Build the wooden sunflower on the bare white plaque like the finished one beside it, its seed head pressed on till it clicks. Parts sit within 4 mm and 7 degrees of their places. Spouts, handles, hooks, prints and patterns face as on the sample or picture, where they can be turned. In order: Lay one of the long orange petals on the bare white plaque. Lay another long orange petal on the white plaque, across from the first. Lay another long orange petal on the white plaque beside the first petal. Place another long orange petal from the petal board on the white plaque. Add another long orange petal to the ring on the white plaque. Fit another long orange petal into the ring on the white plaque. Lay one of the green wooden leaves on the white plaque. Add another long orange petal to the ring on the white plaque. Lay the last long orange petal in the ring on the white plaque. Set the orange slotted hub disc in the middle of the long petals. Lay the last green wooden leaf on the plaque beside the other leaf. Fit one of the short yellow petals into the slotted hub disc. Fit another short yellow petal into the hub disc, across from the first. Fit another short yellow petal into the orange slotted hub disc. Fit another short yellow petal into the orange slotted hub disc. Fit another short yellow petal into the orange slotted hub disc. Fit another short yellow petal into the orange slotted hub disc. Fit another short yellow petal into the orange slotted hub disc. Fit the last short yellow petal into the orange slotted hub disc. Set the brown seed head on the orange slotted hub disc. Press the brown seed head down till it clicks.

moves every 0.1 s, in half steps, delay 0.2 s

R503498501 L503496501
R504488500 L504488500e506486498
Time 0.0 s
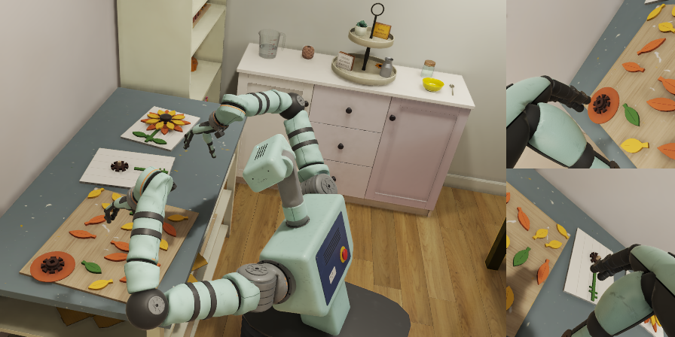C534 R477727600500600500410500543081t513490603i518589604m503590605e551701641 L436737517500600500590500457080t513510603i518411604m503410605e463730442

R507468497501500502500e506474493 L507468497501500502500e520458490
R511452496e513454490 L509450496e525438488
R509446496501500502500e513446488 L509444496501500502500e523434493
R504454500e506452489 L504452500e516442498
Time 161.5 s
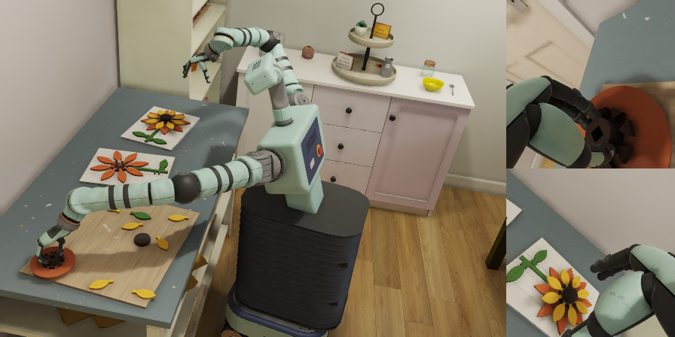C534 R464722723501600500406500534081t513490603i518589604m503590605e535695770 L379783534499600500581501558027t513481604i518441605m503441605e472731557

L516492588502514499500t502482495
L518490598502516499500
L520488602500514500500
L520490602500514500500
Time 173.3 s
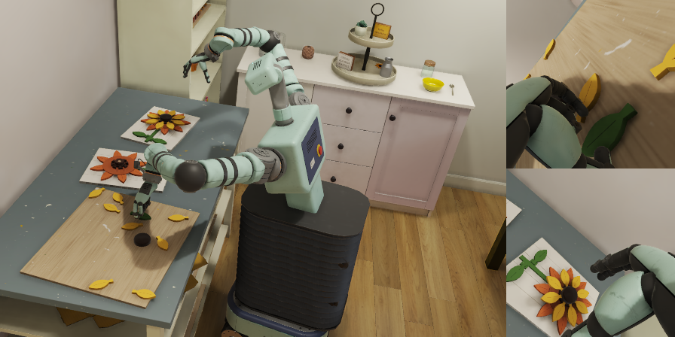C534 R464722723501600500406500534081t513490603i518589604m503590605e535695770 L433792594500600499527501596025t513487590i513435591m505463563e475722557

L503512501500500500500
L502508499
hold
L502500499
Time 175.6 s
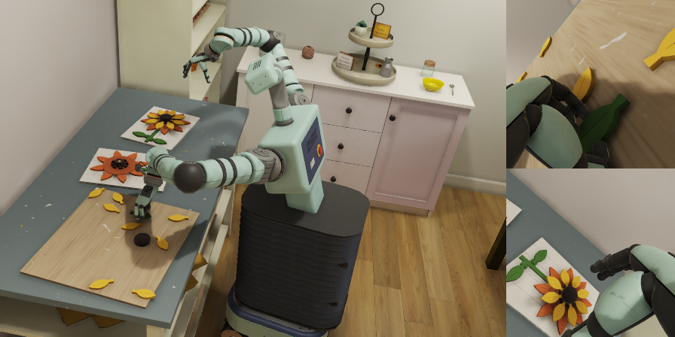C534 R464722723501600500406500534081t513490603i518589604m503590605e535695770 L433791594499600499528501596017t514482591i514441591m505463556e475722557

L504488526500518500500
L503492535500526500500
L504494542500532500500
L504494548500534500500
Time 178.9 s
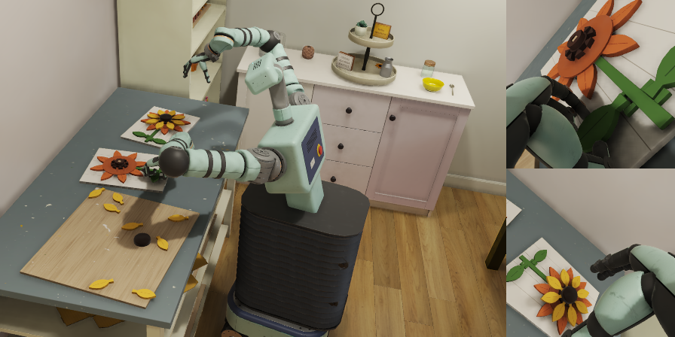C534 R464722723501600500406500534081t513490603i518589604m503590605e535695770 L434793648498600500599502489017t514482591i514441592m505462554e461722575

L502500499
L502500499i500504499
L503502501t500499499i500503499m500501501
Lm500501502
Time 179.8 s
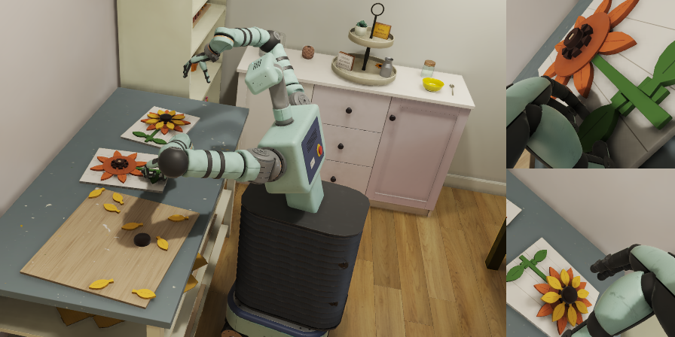C534 R464722723501600500406500534081t513490603i518589604m503590605e535695770 L434794648498600500599502489017t514482590i514441592m505463556e461723575

Lt500502500i500498500
Lt500503500i500498500
Lt500503500i500497500
hold
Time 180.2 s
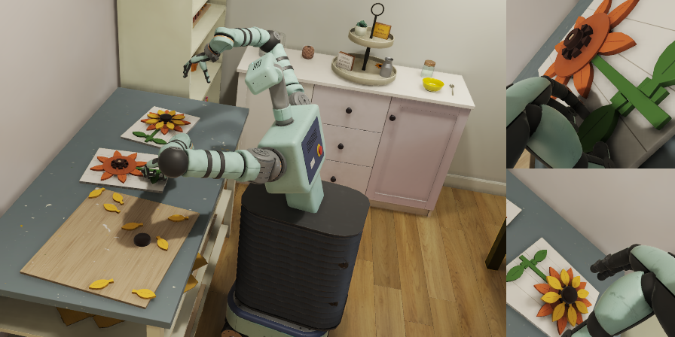C534 R464722723501600500406500534081t513490603i518589604m503590605e535695770 L434794648498600500599502489019t514483591i514439592m505463555e461723575

hold
Li500498500m500500502
Lm500500504
Lm500500505
hold
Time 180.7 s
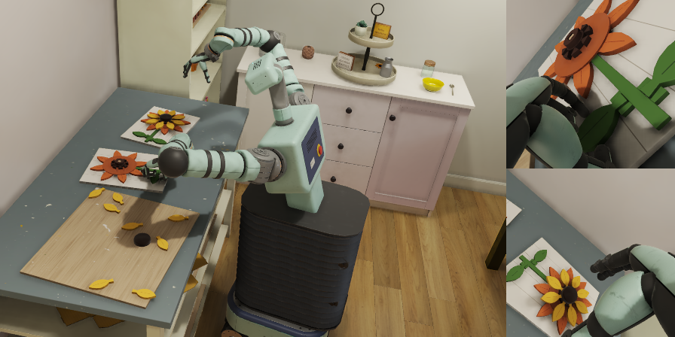C534 R464722723501600500406500534081t513490603i518589604m503590605e535695770 L434794648498600500599502489024t514486591i514436592m505463557e461723575

hold
hold
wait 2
L504482499t499501500m500500501
L503468497
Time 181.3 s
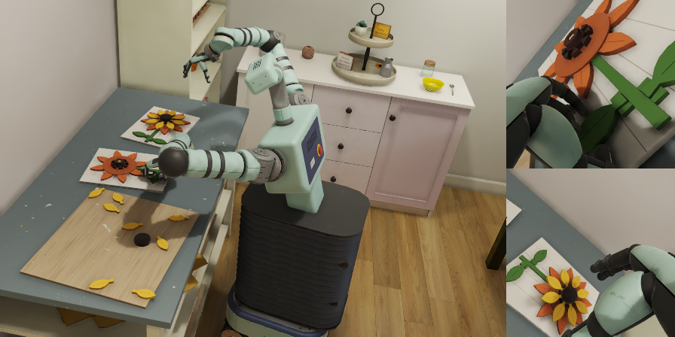C534 R464722723501600500406500534081t513490603i518589604m503590605e535695770 L434794648498600500599502489024t514486591i514435592m505463561e461723575

L500470485500496500500t500501500m500500501
L499482466500490500500m500500501
L498492442500482500500
L497496423500478500500
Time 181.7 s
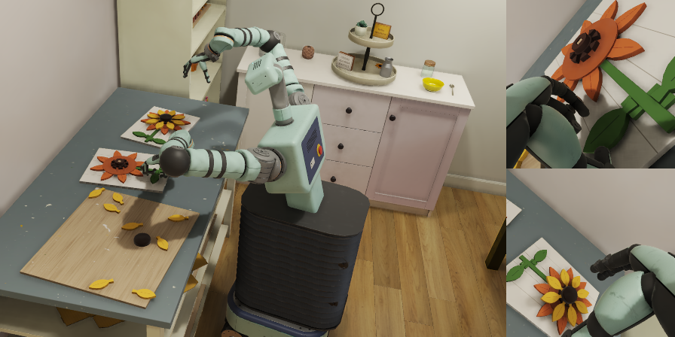C534 R464722723501600500406500534081t513490603i518589604m503590605e535695770 L434789644498600500600502493025t513487591i514435592m505463562e464721571

L497496406500474500500
L497496396500468500500
L500496392499468498500
L501496394497468499500
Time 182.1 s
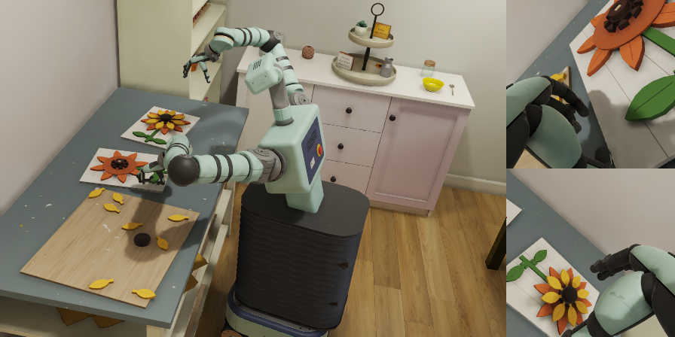C534 R464722723501600500406500534081t513490603i518589604m503590605e535695770 L433789625498600501599502513025t513487591i514435592m505463562e474722558

L503496395498468501500
L505494395500468500500
L507494394500468500500
L509496395498468501500e565512468
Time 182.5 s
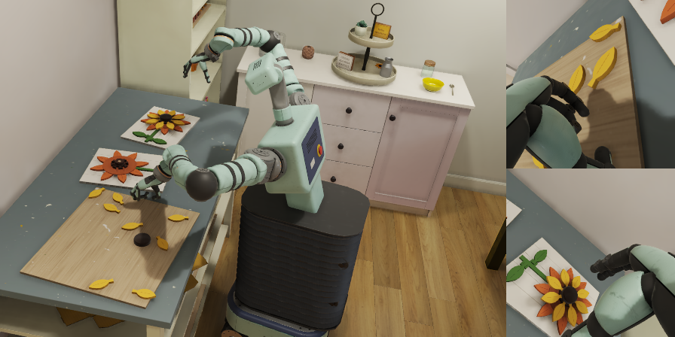C534 R464722723501600500406500534081t513490603i518589604m503590605e535695770 L433789604498600501594501534025t513487591i514435592m505463562e490723545

L511494394497468499500e562514473
L512494396497468499500e561512475
L514496395498468501500e557508481
L516496396498468501500e551506488
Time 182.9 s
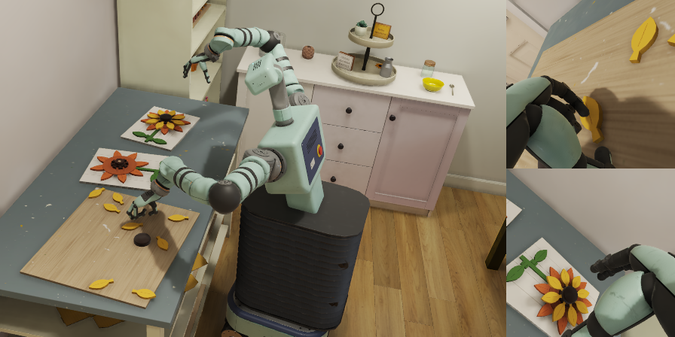C534 R464722723501600500406500534081t513490603i518589604m503590605e535695770 L435788580499600500583501556025t513487591i514435592m505463562e506726538

L518496396498468501500e548506491
L519498397500468500500
L521498397500468500500e536490498
L524498398498468501500e527476504
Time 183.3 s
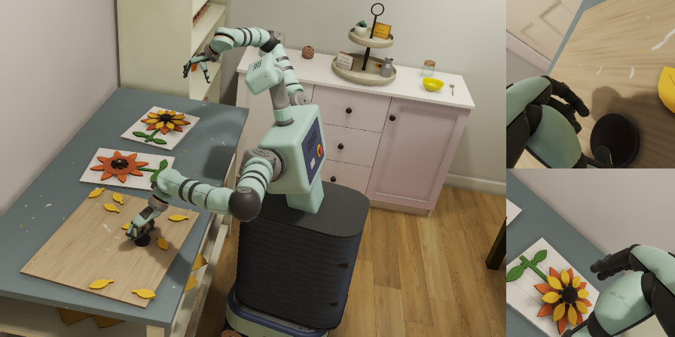C534 R464722723501600500406500534081t513490603i518589604m503590605e535695770 L438788554499600500565500576025t513487591i514435592m505463562e519728536

L525498397498468501500e521478504
L528498398497470499500e515480505
L528498398497470499500
L529500400498468501500
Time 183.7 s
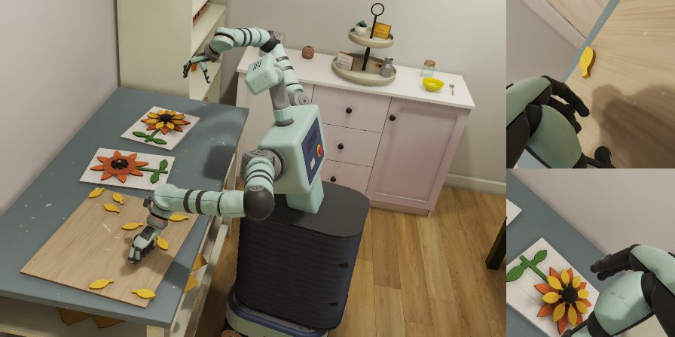C534 R464722723501600500406500534081t513490603i518589604m503590605e535695770 L443789533499600500547500588025t513487591i514435592m505463562e526723537

L528500413498472501500
L524500432498478501500e495490504
L517502452498486501500
L510506472500492500500
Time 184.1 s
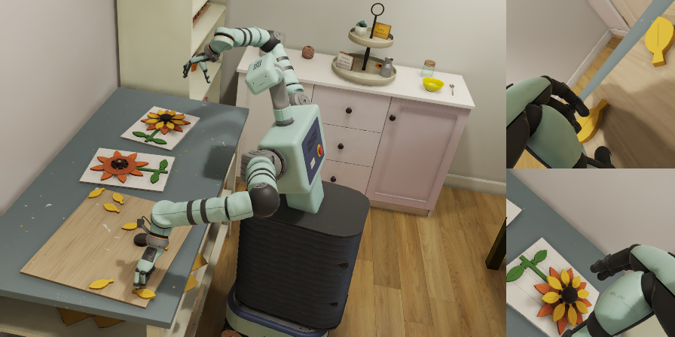C534 R464722723501600500406500534081t513490603i518589604m503590605e535695770 L449790513499600500527501596025t513487591i514435592m505463562e527721537

L506504489500496500500
hold
hold
hold
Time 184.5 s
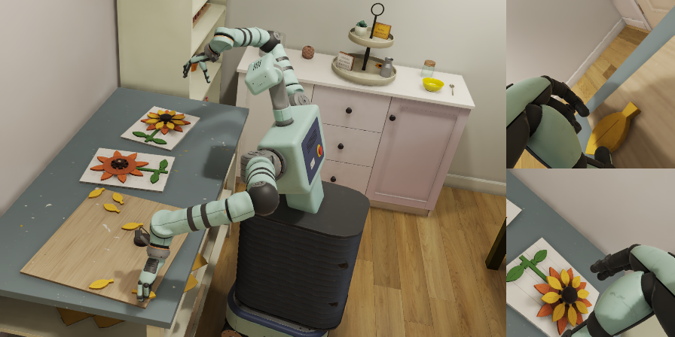C534 R464722723501600500406500534081t513490603i518589604m503590605e535695770 L451791507499600500521501598025t513487591i514435592m505463562e527721537

hold
L499498507498496501500
L496502512497494499500
L499506509
L501508504
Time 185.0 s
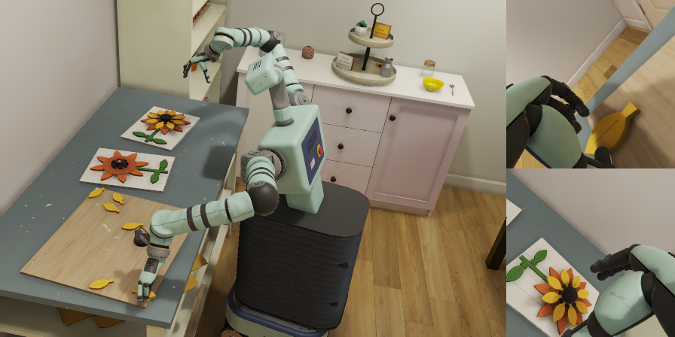C534 R464722723501600500406500534081t513490603i518589604m503590605e535695770 L450791508499600499519502598025t513487591i514435592m505463562e525721537

L503510501
L503510501
L503506501
L503502501
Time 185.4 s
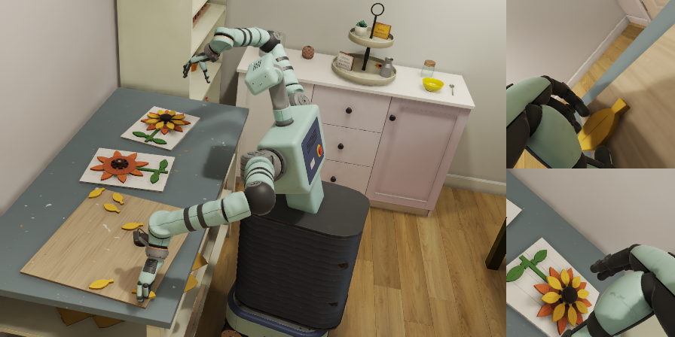C534 R464722723501600500406500534081t513490603i518589604m503590605e535695770 L450794508500600498519502598025t513487591i514435592m505463562e524721537

Li499499500
L502502499
Lt500497500i500503500
Lt501495500i501505500
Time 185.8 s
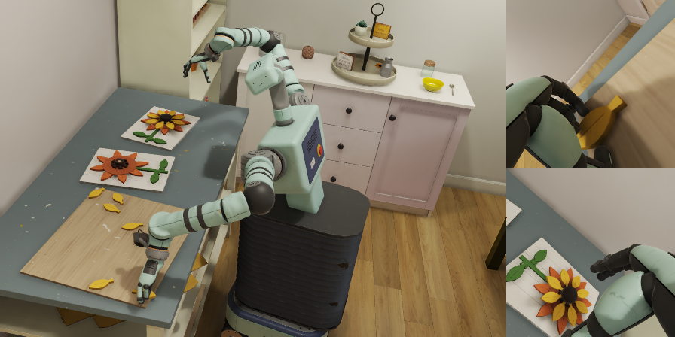C534 R464722723501600500406500534081t513490603i518589604m503590605e535695770 L450795509500600498519502598025t513487590i513435591m505463562e524721537

hold
Li501505500
Li500505500
Lt500501500i499500500
Li500501500
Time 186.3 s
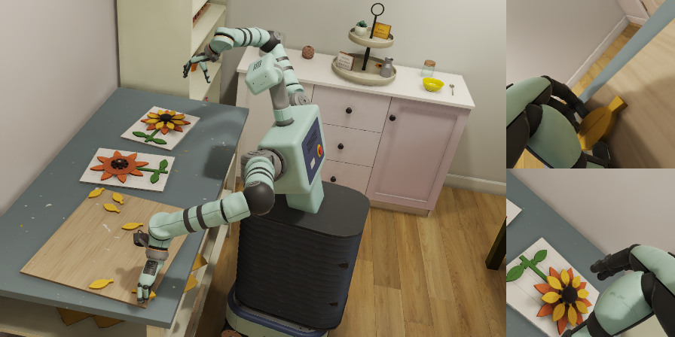C534 R464722723501600500406500534081t513490603i518589604m503590605e535695770 L450795508500600498519502598018t514483590i514440591m505463562e524722537

Lt500498500i500502500m500500497
Lt500498500i500502500
Lt500497500i500504500
Lt500497500m500500497
hold
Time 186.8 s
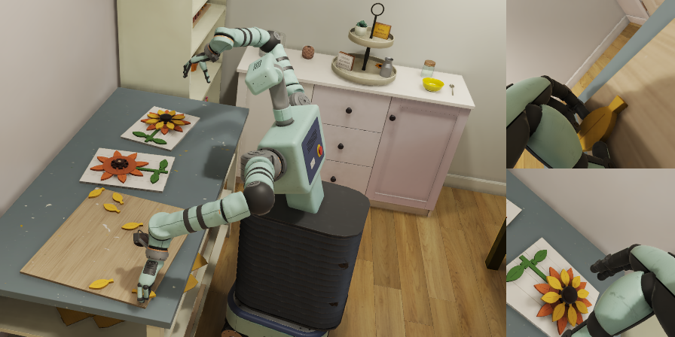C534 R464722723501600500406500534081t513490603i518589604m503590605e535695770 L450795509500600498519502598017t514482590i514441591m505463560e524722537

hold
Li501505499m500500497
L503490501
L503472501
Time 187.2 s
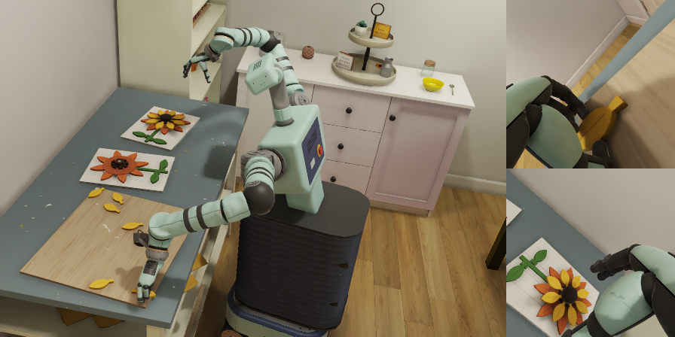C534 R464722723501600500406500534081t513490603i518589604m503590605e535695770 L450795509500600498519502598017t514482590i514441591m505463556e524722537

L499464509
L496472521500504500500
L489482541500512500500e497502499
L482490561500520500500e493504499
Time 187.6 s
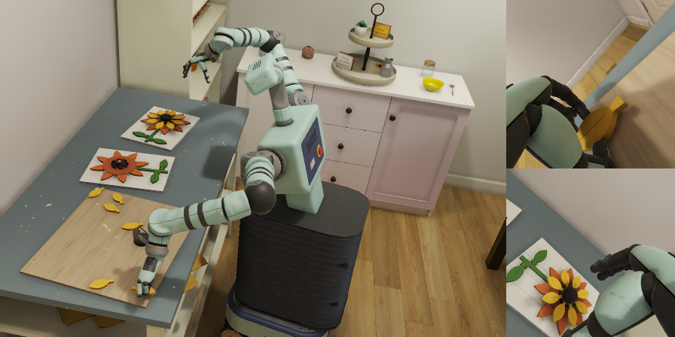C534 R464722723501600500406500534081t513490603i518589604m503590605e535695770 L449790511500600498520502598017t514482591i514441591m505463555e525720538

L473492578500524500500e485502500
L467492589501526502500e476502499
L467494595503528501500e470502499
L468494597502530499500e464502502
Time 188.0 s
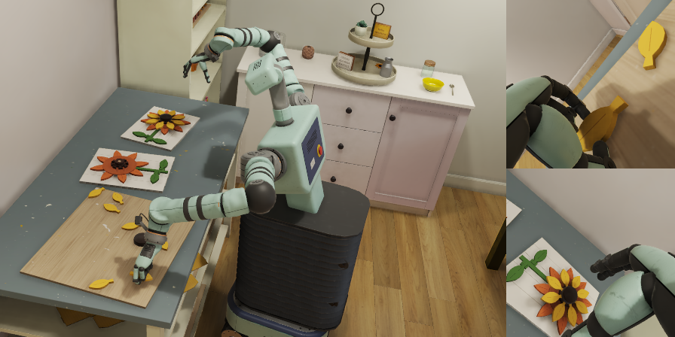C534 R464722723501600500406500534081t513490603i518589604m503590605e535695770 L443789527499600498536502593017t514482591i514441591m505463555e523721537

L468494597500530500500
L466494598500530500500
L466496598503528501500
L468496597503528501500
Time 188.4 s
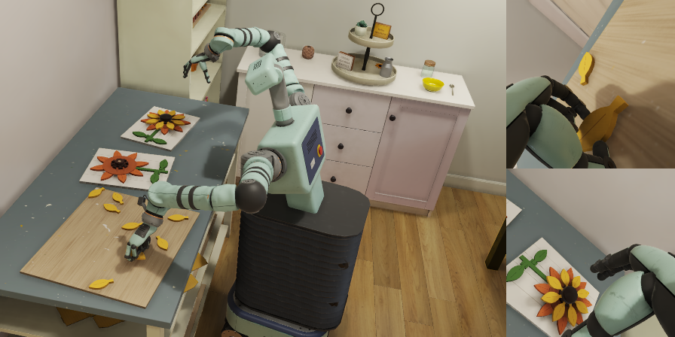C534 R464722723501600500406500534081t513490603i518589604m503590605e535695770 L435788548499600498557502582017t514482591i514441591m505463555e514721538

L468496597502530499500
L466496598500530500500
L466496598501530502500
L468496597501528502500
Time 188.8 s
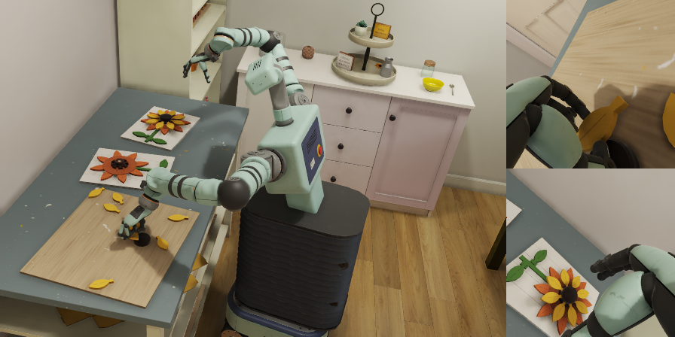C534 R464722723501600500406500534081t513490603i518589604m503590605e535695770 L427788570499600499574501568017t514482591i514441591m505463555e501722541

L468496597500528500500
L467496595502530499500
L465494596503530501500
L466494598501530502500e435504543
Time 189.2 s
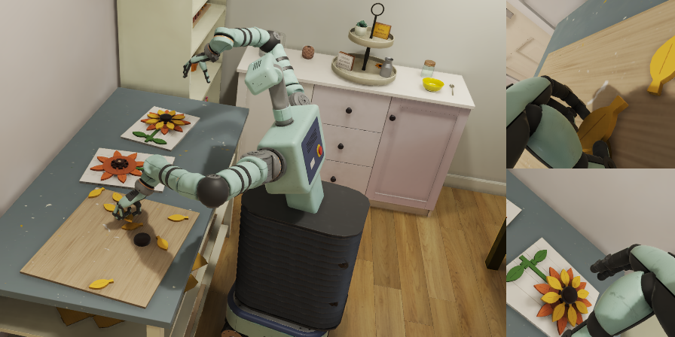C534 R464722723501600500406500534081t513490603i518589604m503590605e535695770 L420788589499600499585501552017t514482591i514441591m505463555e487725547

L468496597500530500500e436502550
L468494597501530502500e439508552
L468494597501528502500
L467494595500528500500
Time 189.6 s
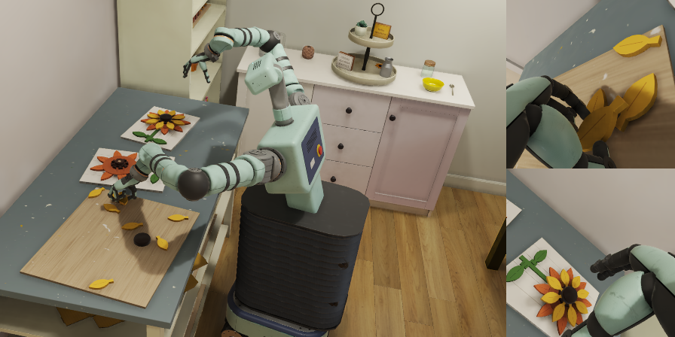C534 R464722723501600500406500534081t513490603i518589604m503590605e535695770 L412788610499600499595501531017t514482591i514441591m505463555e473726557

L467494595501530502500
L468494597501530502500
L470494587503526501500
L475496572503522501500
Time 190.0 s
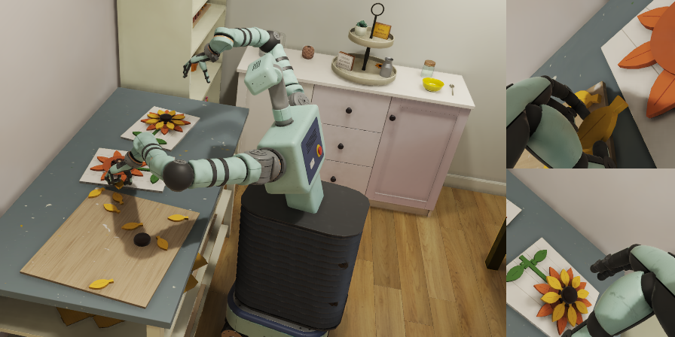C534 R464722723501600500406500534081t513490603i518589604m503590605e535695770 L405787632499600499600501510017t514482591i514441591m505463555e462729571

L481500555501518502500
L489504537501512502500
L495504519
L500500504500502500500
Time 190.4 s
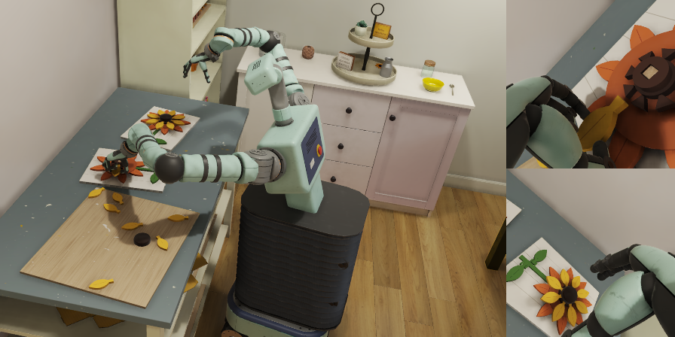C534 R464722723501600500406500534081t513490603i518589604m503590605e535695770 L399788648499600500600501493017t514482591i514441591m505463555e457731579

L502498499
hold
hold
L502498499503504501500
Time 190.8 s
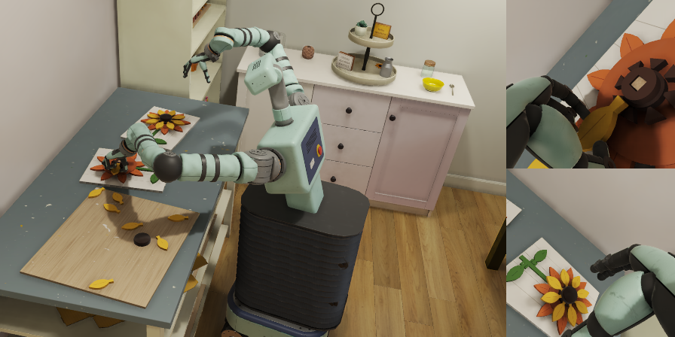C534 R464722723501600500406500534081t513490603i518589604m503590605e535695770 L398788648499600500600501492017t514482591i514441591m505463555e456731580

L501498497503508501500
L501500497
L499502498
L498502501
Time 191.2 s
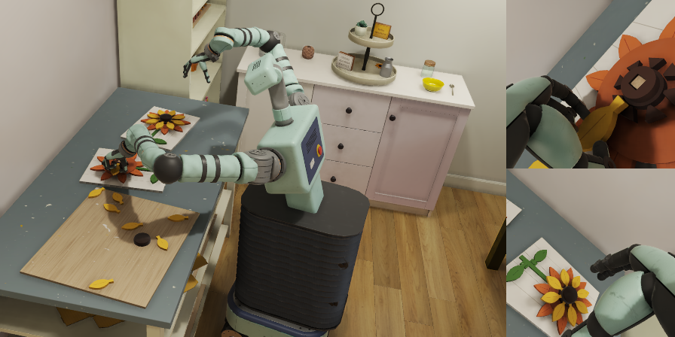C534 R464722723501600500406500534081t513490603i518589604m503590605e535695770 L398789648499600501599502489017t514482591i514441591m505463555e457732579

L498504501
L500504500
L502504499
L504502499
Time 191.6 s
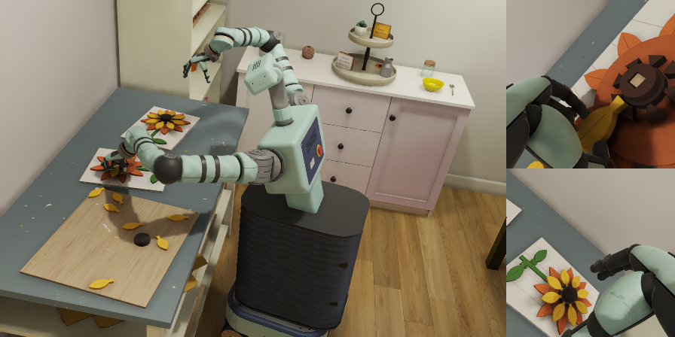C534 R464722723501600500406500534081t513490603i518589604m503590605e535695770 L397790648499600501599501489017t514482591i514441591m505463555e457732579

L504502500
hold
hold
hold
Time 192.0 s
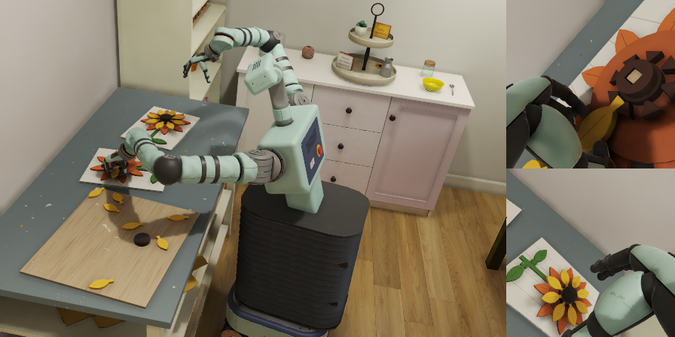C534 R464722723501600500406500534081t513490603i518589604m503590605e535695770 L398791648499600501599502489017t514482591i514441591m505463555e456733579

Lt500499499i500502499
Lt501500500i500501500
L503496501t500501500i500499500
Lt499502500i500499500
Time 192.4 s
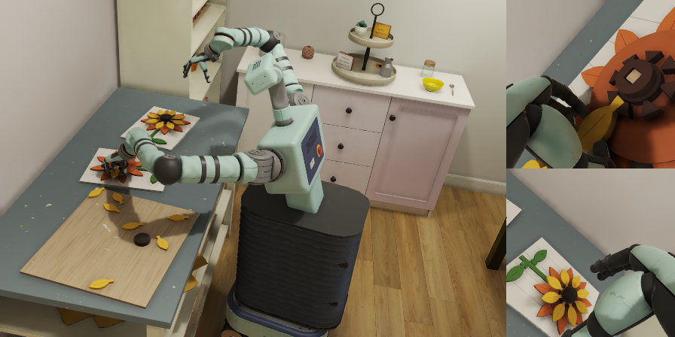C534 R464722723501600500406500534081t513490603i518589604m503590605e535695770 L398791648499600501599502489017t514482591i514441592m505463555e456733579

Lt499503500i500498500
Lt499503500i500497500
hold
Lt500501500m500500502
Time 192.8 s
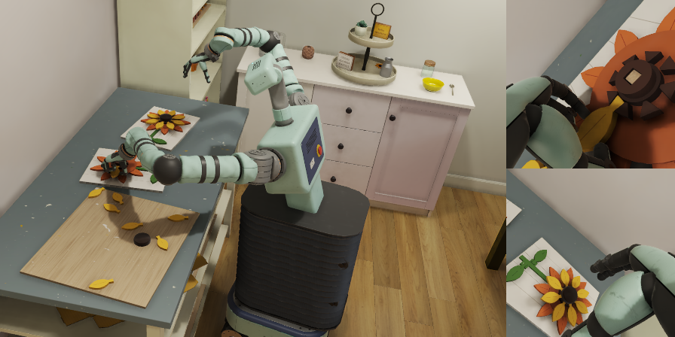C534 R464722723501600500406500534081t513490603i518589604m503590605e535695770 L398791648499600501599502489021t513485591i514438592m505463555e456733579

Lt500499500m500500503
Lm500500505
hold
L504496499
hold
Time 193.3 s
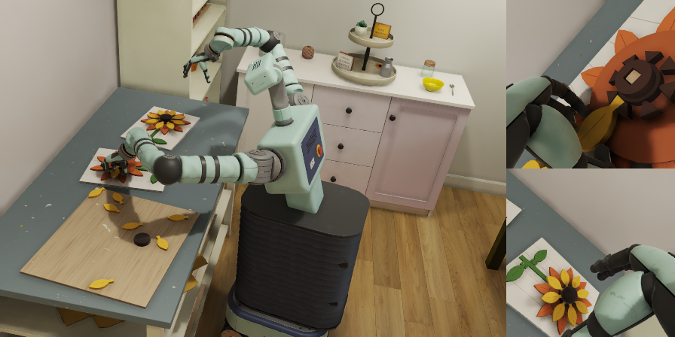C534 R464722723501600500406500534081t513490603i518589604m503590605e535695770 L398791648499600501599502489022t513485591i514437592m505463559e456733579

Lm500500501
L503496501i499500500m500500502
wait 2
L502480499t500502500i500498500m500500501
L504468499
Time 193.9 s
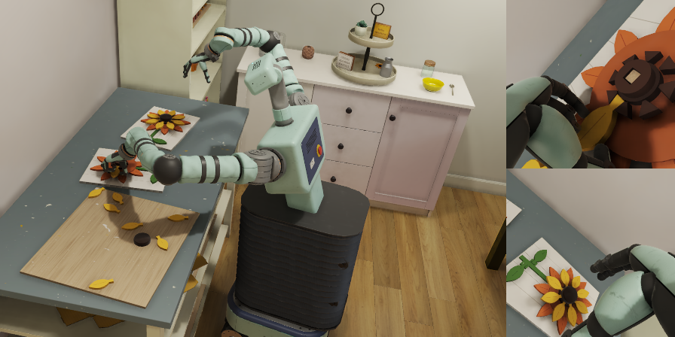C534 R464722723501600500406500534081t513490603i518589604m503590605e535695770 L398791648499600501599502489022t513485591i513437592m505463562e457733579

L505476491500494500500
L508490482500488500500
L510496470500480500500
L514496460498474501500
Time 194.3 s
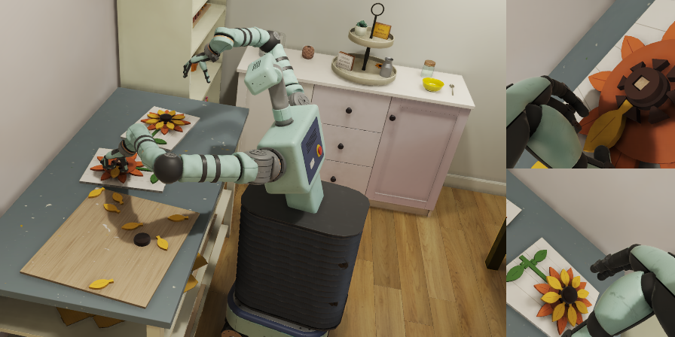C534 R464722723501600500406500534081t513490603i518589604m503590605e535695770 L399787646499600501600502493024t513486591i513435592m505463562e458731578

L517496450498468501500
L518496443500462500500
L517500441499460498500
L518504443499462498500
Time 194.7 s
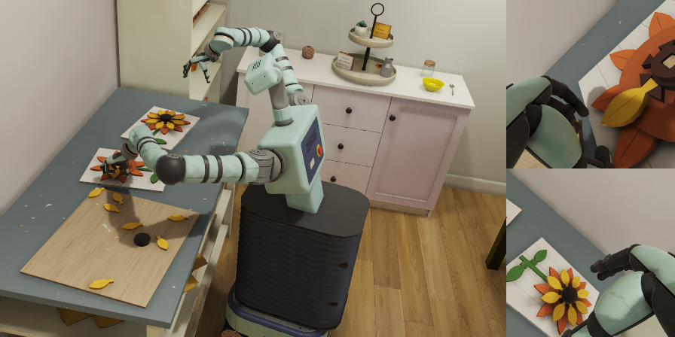C534 R464722723501600500406500534081t513490603i518589604m503590605e535695770 L401787637498600500599502514024t513486591i513435592m505463562e460729573

L518504443500462500500
L518504443498462501500
L515504451497468499500
L512504461499474498500
